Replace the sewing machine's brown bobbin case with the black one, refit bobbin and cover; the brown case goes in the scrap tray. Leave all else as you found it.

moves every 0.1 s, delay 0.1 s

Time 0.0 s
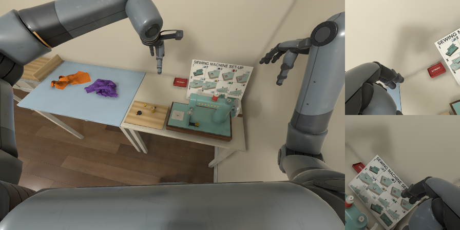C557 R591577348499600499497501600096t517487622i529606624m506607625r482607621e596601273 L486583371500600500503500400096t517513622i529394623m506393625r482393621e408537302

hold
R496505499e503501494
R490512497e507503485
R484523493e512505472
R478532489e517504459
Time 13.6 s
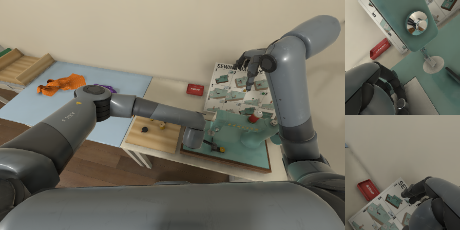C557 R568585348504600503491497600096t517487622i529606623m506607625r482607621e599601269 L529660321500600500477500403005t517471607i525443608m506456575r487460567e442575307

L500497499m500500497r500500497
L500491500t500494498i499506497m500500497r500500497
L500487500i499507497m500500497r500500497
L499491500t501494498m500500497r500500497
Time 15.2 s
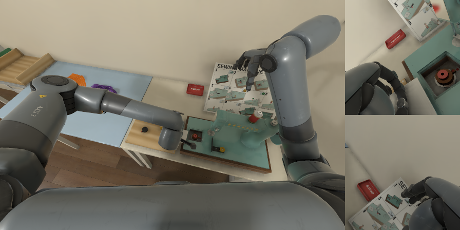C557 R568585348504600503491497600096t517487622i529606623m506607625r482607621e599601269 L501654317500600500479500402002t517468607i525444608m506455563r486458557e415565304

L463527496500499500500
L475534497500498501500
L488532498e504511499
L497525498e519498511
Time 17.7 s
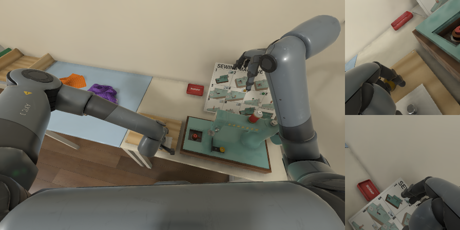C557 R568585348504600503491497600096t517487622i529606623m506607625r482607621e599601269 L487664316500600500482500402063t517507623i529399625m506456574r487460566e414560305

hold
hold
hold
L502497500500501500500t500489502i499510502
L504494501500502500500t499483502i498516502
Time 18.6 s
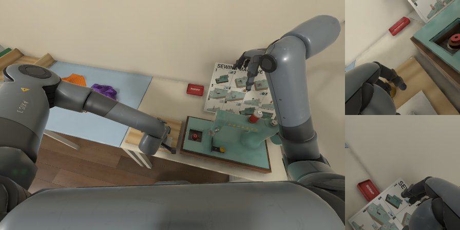C557 R568585348504600503491497600096t517487622i529606623m506607625r482607621e599601269 L490660316500600500476500403039t517492624i527416625m506456574r487460566e415556306

L514485501500507500500t500488500i499511500
L516485501500508500500t500491500i499512500
L517485502500509500500t500493500i499513500
L517486502500509500500t500493500i499514500
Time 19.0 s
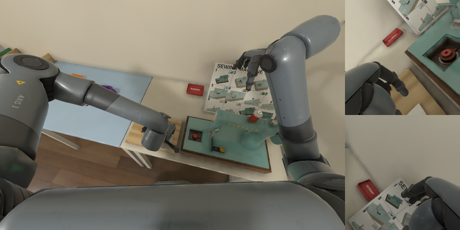C557 R568585348504600503491497600096t517487622i529606623m506607625r482607621e599601269 L497653317500600500464500407019t517479624i526431626m506456574r487460566e418551308

L516488503500509500500t500490500i500507500
L517490503500509499500t500489499i500507499
L517491502500509499500t500497499i500506498
L517492501500509500500t500495498i499510497m500500498r500500498
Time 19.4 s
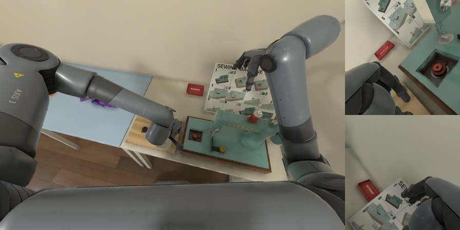C557 R568585348504600503491497600096t517487622i529606623m506607625r482607621e599601269 L505648318500600500452500412003t517469623i525441625m506456574r487460566e422547310

L518494502500509500500t500497500i500500501m500500501r500500501
L519495502500509500500t500498500i500499500m500500501r500500501
L519496502500509500500t501495499i500504499m500500499r500500499
L520498502500509500500t499499500i500498500m500500501r500500501
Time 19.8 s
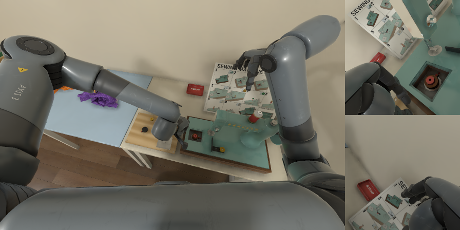C557 R568585348504600503491497600096t517487622i529606623m506607625r482607621e599601269 L513646319500600500440500420000t517466623i524445624m506456574r487460566e428544311

L520500503500509500500t500499500i500501500m500499500r500499500
L521501502500509500500t499502501i500496501m500500501r500500501
L521502502500509499500t500499500i500501500
L520504502500508499500t500500501i500497501
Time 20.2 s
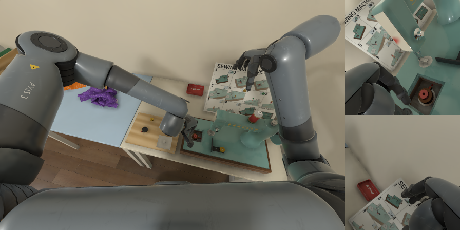C557 R568585348504600503491497600096t517487622i529606623m506607625r482607621e599601269 L522647320500600500430500429000t517465623i524444624m506456575r487460567e435543313

L518506502500507500500
L516508502500506500500
L513509501500505500500
L509511500500504500500
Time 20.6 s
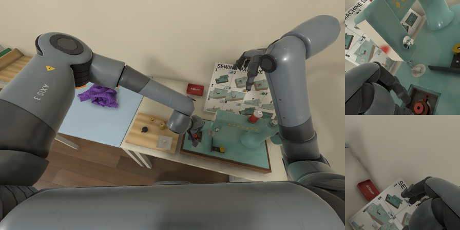C557 R568585348504600503491497600096t517487622i529606623m506607625r482607621e599601269 L529650321499600500423500436000t517465624i525442625m506456575r487460567e442545313

L504511500500503499500
L501510500500502499500
L500508501500501500500
L500506500
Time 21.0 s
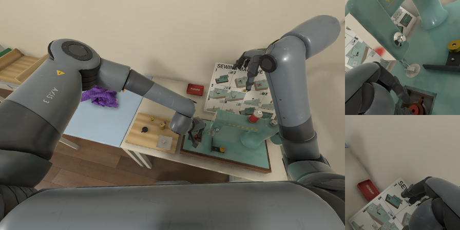C557 R568585348504600503491497600096t517487622i529606623m506607625r482607621e599601269 L530654321500600500421500438000t517465624i525442625m506456575r487460567e444548313

L500503499
hold
hold
hold
L500505501
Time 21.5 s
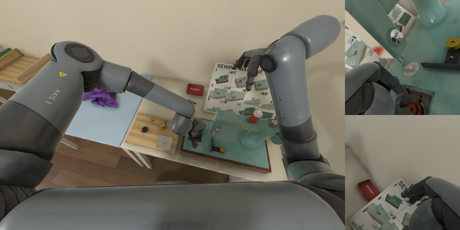C557 R568585348504600503491497600096t517487622i529606623m506607625r482607621e599601269 L530655321500600500421500438000t517465624i525442625m506456575r487460567e444549313

L500509502500499500500
L500508501
L500505500500499500500
hold
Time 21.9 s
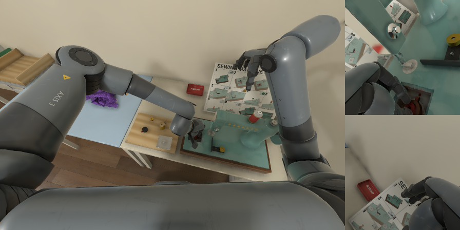C557 R568585348504600503491497600096t517487622i529606623m506607625r482607621e599601269 L530658321500600500422500437000t517465624i525442625m506456575r487460567e444551313

Lt500501500
L499502500t500497500i500503500
Lt500494500i499505500
Li499506500
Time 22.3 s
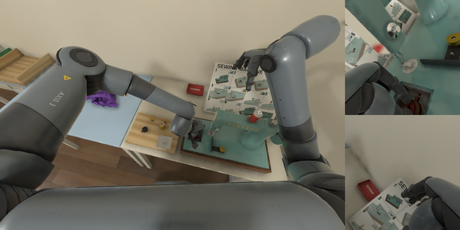C557 R568585348504600503491497600096t517487622i529606623m506607625r482607621e599601269 L530658321500600500422500437000t516464624i524443626m506456575r487460567e444552313

Lt500494499i499507499
Lt501494498i500507497r500500499
Lt501491497i499511496m500500497r500500497
Lt501489497i499510496
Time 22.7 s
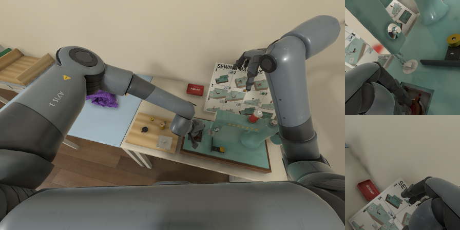C557 R568585348504600503491497600096t517487622i529606623m506607625r482607621e599601269 L530658322500600500422500437000t516461624i524447625m506456574r487460566e444551313

L499502500m500500497r500500497
L499500500m500500497r500500497
L499497500m500500497r500500497
L500492500
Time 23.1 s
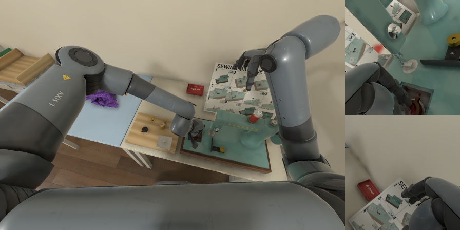C557 R568585348504600503491497600096t517487622i529606623m506607625r482607621e599601269 L530657321500600500422500437000t515460624i524447625m506456570r487460562e444551313

L500486500m500500497r500500497
L500484500
L500489500m500500497r500499497
hold
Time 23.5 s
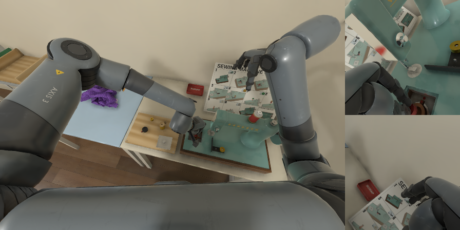C557 R568584348504600503491497600096t517487622i529606623m506607625r482607621e599601269 L530652321500600500422500437000t515460624i524447625m506456567r487459558e443547314

L500499500m500500497
Lm500499498r500499499
L499499500
L491496502
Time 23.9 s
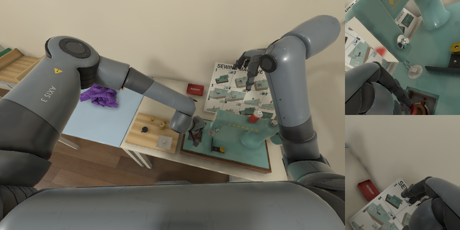C557 R568585348504600503491497600096t517487622i529606623m506607625r482607621e599601269 L530651321500600500422500437000t515460624i524447625m506455564r487458557e443546313

L482493505
L468494508
L456498511
L451505512
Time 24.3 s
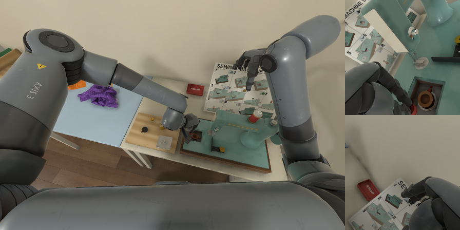C557 R568585348504600503491497600096t517487622i529606623m506607625r482607621e598601269 L517649325500600500422500437000t515460624i524447625m506455564r487458557e432541312

L453512511
L464523508
L476530506
L487531503
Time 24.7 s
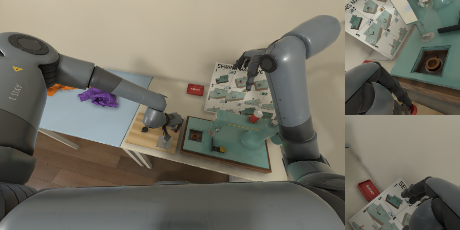C557 R568585348504600503491497600096t517487622i529606623m506607625r482607621e599601269 L501658329500600500422500437000t515460624i524447625m506455564r487458557e422545310

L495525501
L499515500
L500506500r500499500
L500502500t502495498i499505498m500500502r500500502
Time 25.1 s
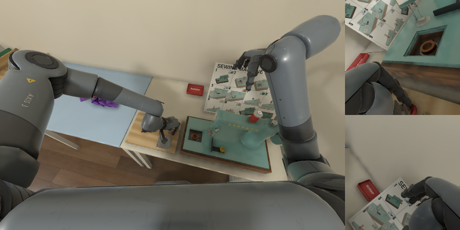C557 R568585348504600503491497600096t517487622i529606623m506607625r482607621e599601269 L500665329500600500422500437000t515460624i524447625m506455564r486458557e421552309

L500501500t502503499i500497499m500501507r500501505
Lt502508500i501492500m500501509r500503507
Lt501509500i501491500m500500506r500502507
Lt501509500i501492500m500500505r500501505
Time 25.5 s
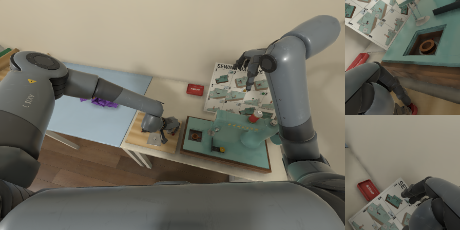C557 R568585348504600503491497600096t517487622i529606623m506607625r482607621e599601269 L500666329500600500422500437000t517465623i525441625m506456572r487460564e421552309

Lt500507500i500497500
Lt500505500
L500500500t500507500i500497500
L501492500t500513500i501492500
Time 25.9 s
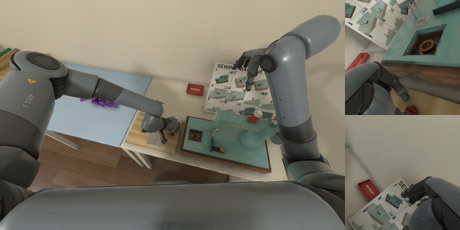C557 R568585348504600503491497600096t517487622i529606623m506607625r482607621e599601269 L500666329500600500422500437009t517472623i525437625m506456575r487460566e421552309

L502481499t500516500i501488500
L506468499t500508500
L512461497t500501500
L524465494
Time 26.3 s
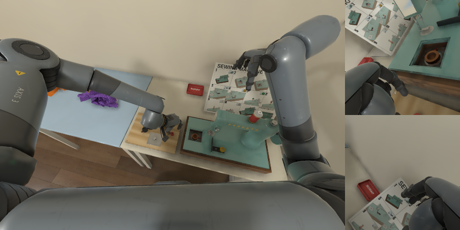C557 R568585348504600503491497600096t517487622i529606623m506607625r482607621e599601269 L503653328500600500422500437027t517484623i526426625m506456575r487460566e422542309

L536474491e527482506
L545487489
L549498489
L543509489
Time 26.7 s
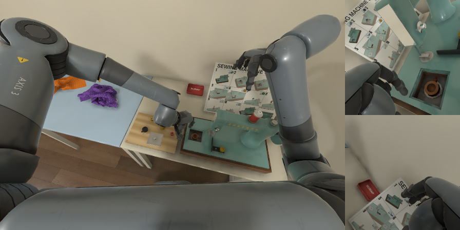C557 R568584348504600503491497600096t517487622i529606623m506607625r482607621e599601269 L521647324500600500422499437025t517483623i526425625m506456575r487460566e436539313

L532516492
L518518495
L506517498
L501511500
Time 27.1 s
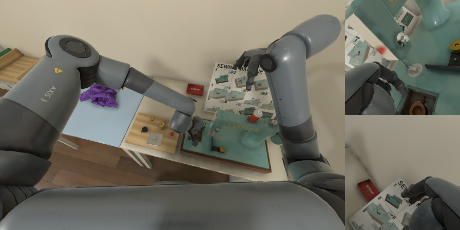C557 R568584348504600503491497600096t517487622i529606623m506607625r482607621e599601269 L530654322499600500422499437025t517483623i526425625m506456575r487460566e444548313

L500504500
hold
hold
L499509500
L499518500
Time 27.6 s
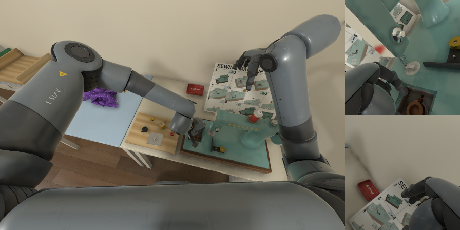C557 R568584348504600503491497600096t517487622i529606623m506607625r482607621e599601269 L530655322500600500422500437025t517483623i526425625m506456575r487460566e444550313

L499517500
L499510500
L500504500
hold
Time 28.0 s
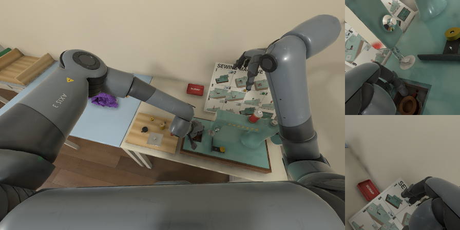C557 R568584348504600503491497600096t517487622i529606623m506607625r482607621e599601269 L530661322500600500422500437025t517483623i526426625m506456575r487460566e445554313

Li500498501
Lt500497501i500501501
Lt500495500i499504500
Lt500495500i499506500
Lt500495500i500501500
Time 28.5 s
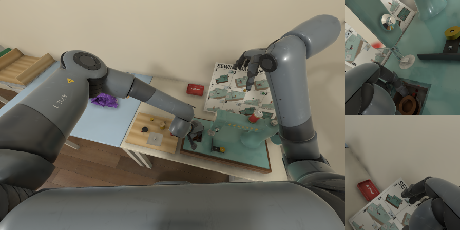C557 R568584348504600503491497600096t517487622i529606623m506607625r482607621e599601269 L530661322500600500422500437020t517479624i526428625m506456575r487460566e445554313

Lt500496500
L499501499t500496500
Lt500495500
hold
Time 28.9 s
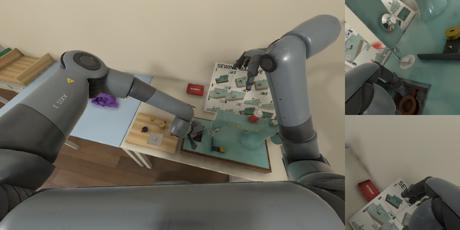C557 R568584348504600503491497600096t517487622i529606623m506607625r482607621e599601269 L530661322500600500422500437017t516475624i526427625m506456575r487460566e445554313

Lt500495500
Lt501498499i500504499
Lt501494498i499508498m500500498r500499499
Lt501493498i499509498m500500497r500500497
L500500500t501492498m500500497
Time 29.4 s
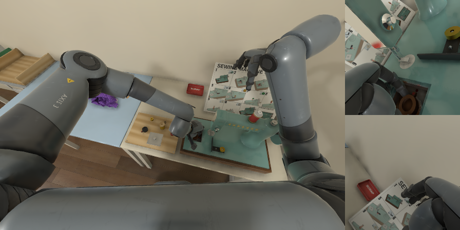C557 R568584348504600503491497600096t517487622i529606623m506607625r482607621e599601269 L530661322500600500422500437015t516474623i526429625m506456573r487460565e445554313

L500497500t501491498i499509498m500500497r500500497
L500492500t501490498i499510498m500500497r500500497
L500483500t501492499i499509499m500500497r500500497
L500478500t502495499i500505499m500500497r500500497
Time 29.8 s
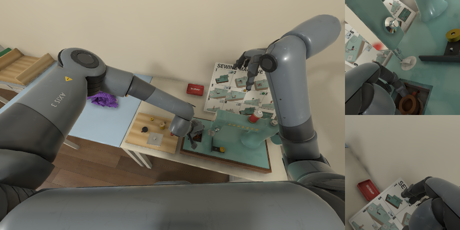C557 R568584348504600503491497600096t517487622i529606623m506607625r482607621e599601269 L530658321500600500422500437014t516474623i526430625m506456570r487460561e444551313

L500484500t502496499i500504499m500500497r500499498
hold
Lr500499500
L500500500
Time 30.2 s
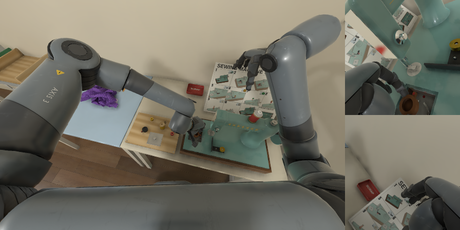C557 R568584348504600503491497600096t517487622i529606623m506607625r482607621e599601269 L530653322500600500422500437015t517474623i526430625m506456567r487459559e443547313

L499499501
L495495506500499500500
L489491513500497500500
L480491526500494500500
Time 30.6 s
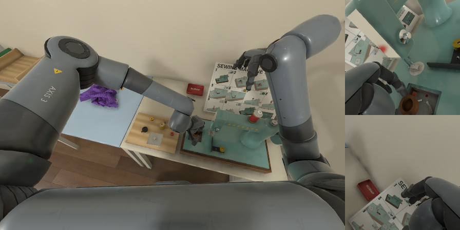C557 R568584348504600503491497600096t517487622i529606623m506607625r482607621e598601269 L527651324500600500423500436015t517474623i526429625m506456567r487459560e441545313

L472493536500491500500
L467497542500489500500
L465499544500488500500
L465500545500487500500
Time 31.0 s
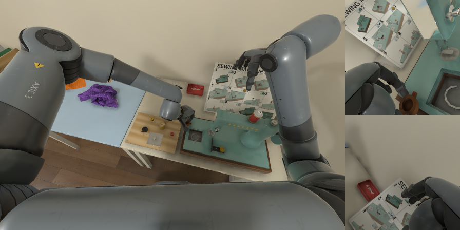C557 R568584348504600503491497600096t517487622i529606623m506607625r482607621e599601269 L514649341500600500434500425015t517474623i526429625m506456567r487459560e434541312

L465501545500486500500
L465502544500486501500
L465502544500486501500
L465502545500486500500
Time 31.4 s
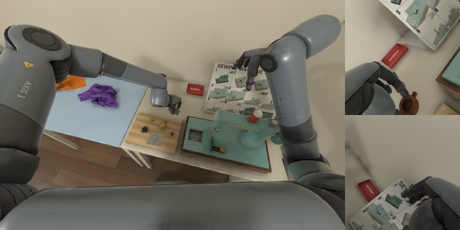C557 R568584348504600503491497600096t517487622i529606623m506607625r482607621e599601269 L499650361500600500452500412015t517474623i526429625m506456567r487459560e430541312

L465503544500486500500
L465504544500486500500
L466506543500488500500
L469508539501490500500
